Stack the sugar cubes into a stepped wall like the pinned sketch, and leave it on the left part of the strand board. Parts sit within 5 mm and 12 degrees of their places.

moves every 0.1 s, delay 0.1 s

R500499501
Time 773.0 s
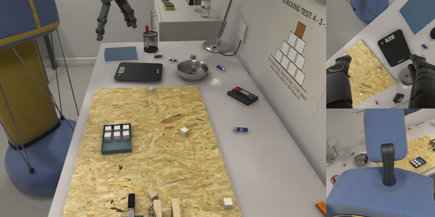C537 R454591508500600500559500580152t500408677i515590678m485590678e404464421

R500499501 B501497502
B504491506
B508482512
B512473518
B515465524
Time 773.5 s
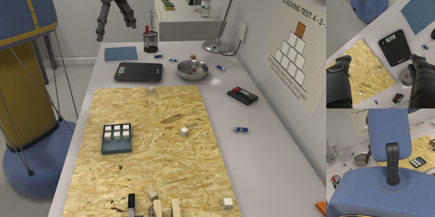C537 R454591506500600500557500582152t500408677i515590678m485590678e405464418

B518458529
B522451534
B525446537
B526443539
B527440541
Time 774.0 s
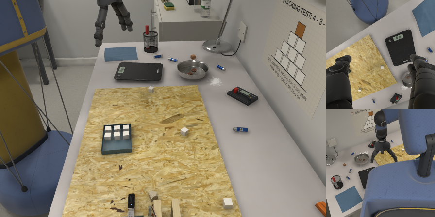C537 R453591495500600500547500588152t500408677i515590678m485590678e415464402

B528438542
B527439541
B526442540
B525446537
B523449534
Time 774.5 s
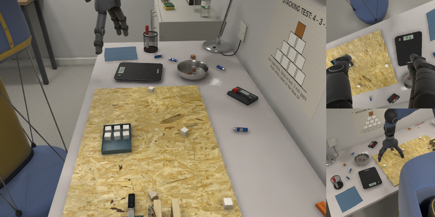C537 R453591480500600500532500595152t500408677i515590678m485590678e430464384

B520455531
B517463526
B513471520
B509479514
B505488508
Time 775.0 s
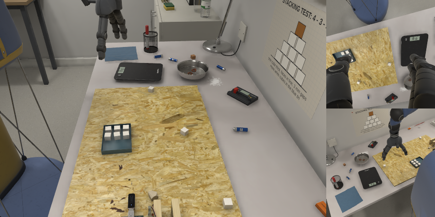C537 R455591472500600500523500597152t500408677i515590678m485590678e443464373

hold
hold
hold
hold
hold
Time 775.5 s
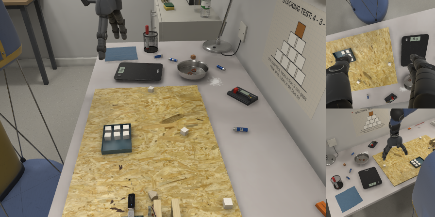C537 R455591471500600500522500598152t500408677i515590678m485590678e444464371

hold
hold
hold
R504505503500496500500t500507500i500493500m500493500
R509511505500492500500t500512500i500488500m500488500
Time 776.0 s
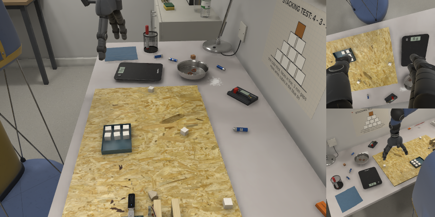C537 R455591471500600500521500598152t500409677i515590678m485590678e444464370

R512514506500491500500t500511500i500489500m500489500
R512514506500491500500t500509499i500490499m500490499
R512514506500490500500t500507499i500489499m500489499
R512514506500490499500t500506500i500489500m500489500
R513514506500490499500t500506500i500488500m500488500
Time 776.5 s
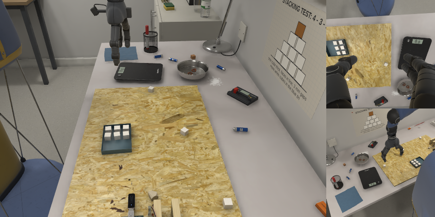C537 R462599474500600500503500600122t500425676i515570678m485570678e447469375

R512514506500490500500t500507500i500488500m500488500e504507510
R512514506500490500500t500508500i500488500m500488500
R512514507500490499500t500508500i500488500m500488500
R513514506500490499500t500509500i500488500m500488500
R512514506501490500500t500509500i500488500m500488500
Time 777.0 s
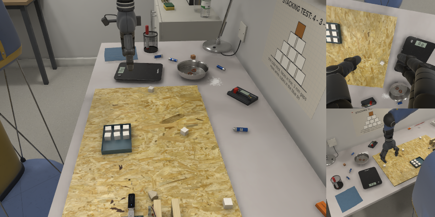C537 R470607476500600500484500599093t500436677i515552678m485552678e450472380

R512514506501490500500t500510500i500488500m500488500
R512514506500491499500t500510500i500488500m500488500
R512514506500490499500t500510500i500488500m500488500e503506513
R513514506500490499500t500512500i500488500m500488500
R513514506500490499500t500512500i500488500m500488500
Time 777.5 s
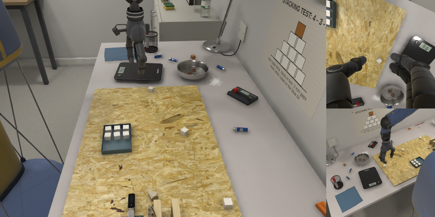C537 R477616479500600500465500594060t500452677i515534678m485534678e452477386

R513515506500490500500t500512500i500495500m500495500
R512514506500490500500t500512500i500495500m500495500
R512514506500490499500t500512500
R512514505500491499500t500502499i500497499m500497499
R511513506501491500500t500508497i500492498m500492498
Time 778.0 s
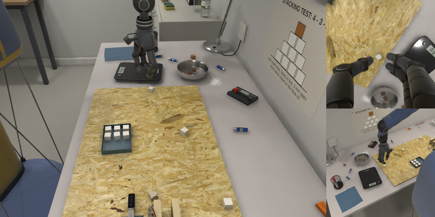C537 R485624482500600500448500585031t500470677i515524678m485524678e454481393

R511513506501491500500t500502500i500499500m500499500
R510511504500492499500t500509499i500496499m500496499
R506506503500495499500t500500501i500504501m500504501
Rt500500501
hold
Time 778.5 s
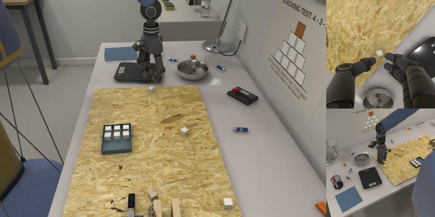C537 R490630484500600500437500578023t500476676i515521677m485521677e455486398

hold
hold
hold
R499498500
hold
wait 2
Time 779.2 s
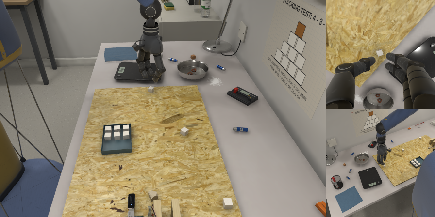C537 R490630484500600500437500578027t500474677i515524678m485524678e455485397

R499509500500498500500
R500520499500496500500e506520501
R501525499500496500500e509531497
R501524499500496500500e507527498
R499520499e504518501
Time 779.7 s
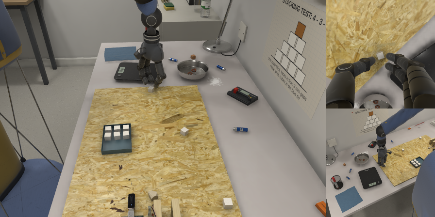C537 R491638483499600500433499574027t500475677i515524678m485524678e457493397

R498514500e503513502
R499506501e502508501
hold
hold
R499499501500500500500
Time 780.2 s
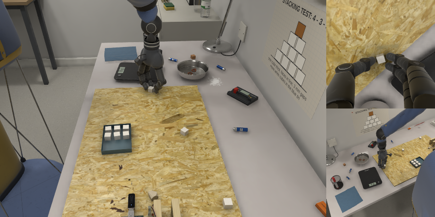C537 R491643483500600500432500573026t500475676i515524678m485524678e458498398

R499497501t500503500i500496500m500496500
Rt500505500i500495500m500495500
R499497500
Rt500504500i500495500m500495500
Rt500504500i500495500m500495500
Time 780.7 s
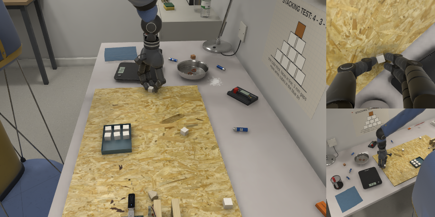C537 R491643483500600500432500573018t500479676i515519678m485519678e458497397

Rt500501500i500499500m500499500
Rt500503499i500498499m500499499
Rt500505498i500496498m500498499
hold
Rt500505498i500495498m500497499
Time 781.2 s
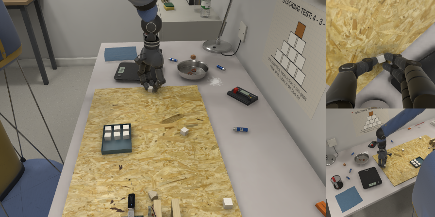C537 R491643483500600500432500573013t500482676i515518678m485515677e458497397

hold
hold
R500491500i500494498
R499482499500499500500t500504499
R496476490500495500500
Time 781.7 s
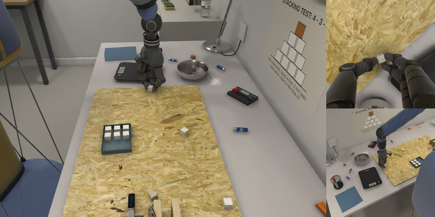C537 R491640483500600500432500573011t500482676i515518678m485513676e458496397

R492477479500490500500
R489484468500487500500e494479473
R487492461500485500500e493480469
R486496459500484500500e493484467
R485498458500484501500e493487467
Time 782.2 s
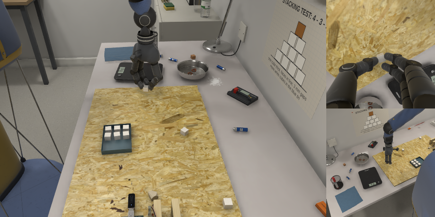C537 R485632468501600500417501556008t500484676i515516677m485513676e455485385

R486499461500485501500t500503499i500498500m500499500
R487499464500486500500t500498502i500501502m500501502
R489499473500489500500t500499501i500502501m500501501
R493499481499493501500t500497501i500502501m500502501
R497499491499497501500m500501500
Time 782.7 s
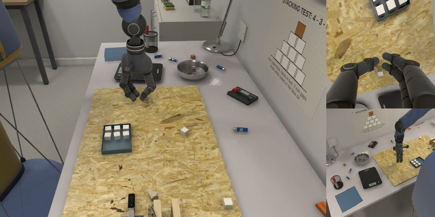C537 R479632449501600501406500534007t500485676i515514678m485514678e450478368

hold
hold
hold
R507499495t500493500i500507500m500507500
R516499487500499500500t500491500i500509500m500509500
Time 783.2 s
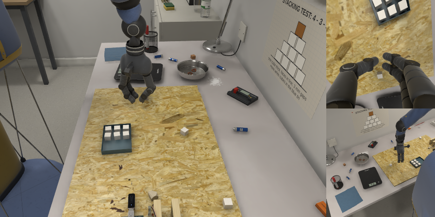C537 R479632447500600500405500533009t500483676i515515678m485515678e450478367

R526499479500498500500
R534499474500498500500e500511480
R539499470500498500500e501519475
R539500469500498500500e500514481
R540500469500498499500e501517483
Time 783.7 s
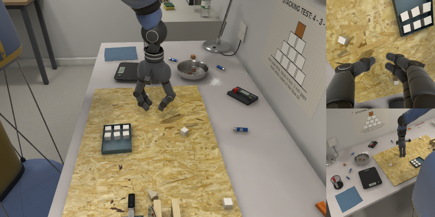C537 R496632433499600501404499529026t500475676i515523678m485524678e449482358

R540498470499498499500e501519482
R538499469499498499500
R535499473500498499500e502516491
R528498479e502520488
R518499486499499499500e503517494
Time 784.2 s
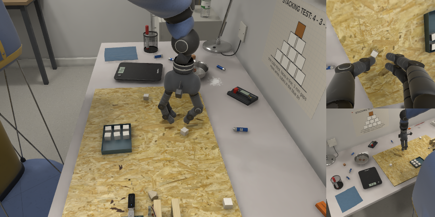C537 R517632416499600501403499526027t500474676i515524678m485524678e449489350

R508499494e502507500
R502499500
hold
hold
hold
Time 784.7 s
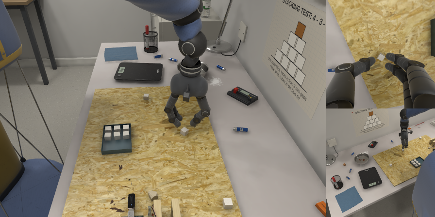C537 R520632413500600500403500525027t500475676i515524678m485524678e449493348

hold
hold
R499498502
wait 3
R499505500500503500500
R498512499500507500500
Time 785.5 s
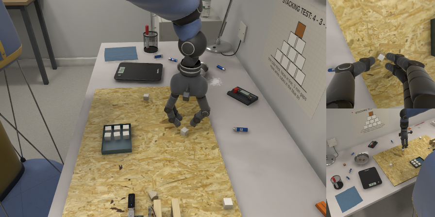C537 R520632413500600500403500525027t500475676i515524678m485524678e449493348

R498517500500508500500
R498517500500506500500t500503500i500496500m500496500
R499514501500504500500t500509500
R499511501t500506500i500496500m500496500
R499506501t500504500i500495500m500496500
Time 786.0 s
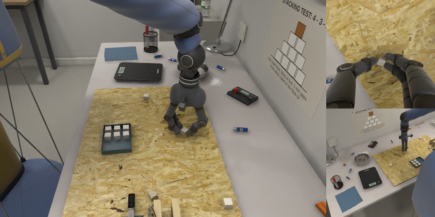C537 R520641413500600500407499536018t500480676i515520678m485521678e451500347

Rt500503500m500496500
Rt500499500i500499500m500501500
Rt500502499i500500499m500498499
Rt500505498i500498499m500496498
hold
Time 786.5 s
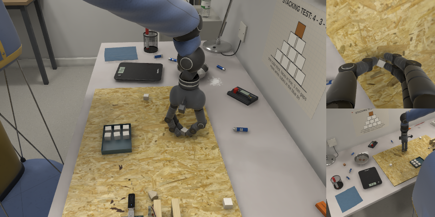C537 R520642413500600500407500536015t500481676i515517678m485520678e451501347

R499498501
R499490501i500498500m500495499
R498481502500499500500
R490476507500493500500
R480477513500486500500t500504499m500494498e496478504
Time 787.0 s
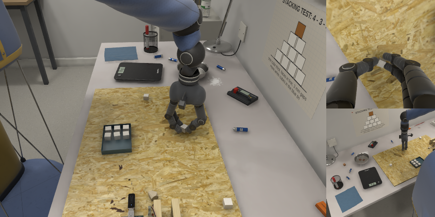C537 R519637413500600501406500534011t500483676i515514677m485519678e450499346

R471484518500483500500
R465491522500481500500
R462496523500480500500
R462498523500480500500
R463499523500480501500e500490510
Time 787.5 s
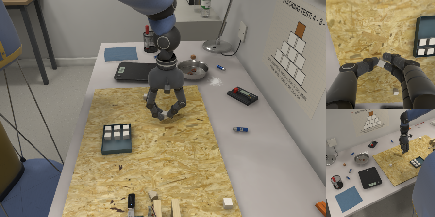C537 R502632424501600500400501499011t500483676i515514677m485519678e448488348

R463498524500479501500
R463498523500480501500
R465498521500482501500
R474498516501486500500
R482499512501490500500e501497506
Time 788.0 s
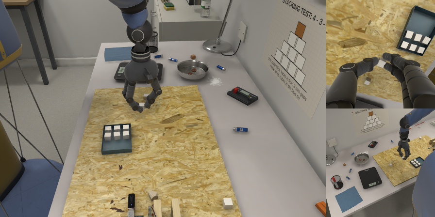C537 R482632436500600500407500463011t500483676i515514677m485519678e448483354

R490499506500495501500
hold
hold
hold
R500508501
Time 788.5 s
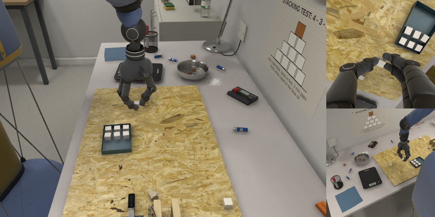C537 R479632438500600500409500457011t500483676i515514677m485519678e448481356

R500517502
R500520502
R500518501
R498514501
R498508501t500503499m500495499
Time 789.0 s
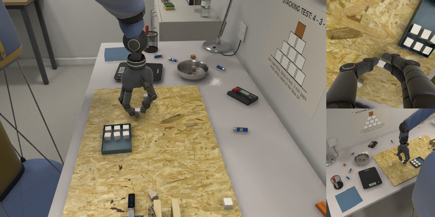C537 R479641438499600500409499458011t500483676i515514677m485519678e451488357

R499503501t500501500m500498500
R499501501t500499500i500501500m500501500
Rt500498500i500503500m500502500
Rt500497500i500504500m500503500
R500499501t500496500i500505500m500504500
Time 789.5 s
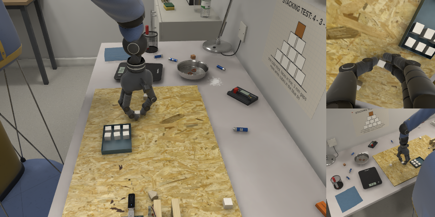C537 R479643438500600500409500458014t500482676i515515677m485521679e451490357

Rt500494500i500506500
Ri500506501m500501499
R499497501
R499489501
R501481499500501500500e495487497
